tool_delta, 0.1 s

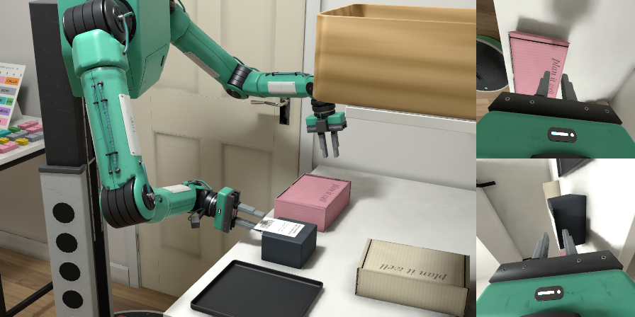R 59 671 1366, 89 14 -43, -13 99 6, 28. L 284 574 1637, 19 98 -10, 87 -21 -45, 24. Base. Camera 749, 0 34 94, 100 -1 0

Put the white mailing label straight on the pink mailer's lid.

R500501501500500500495 L500500500 B500500500
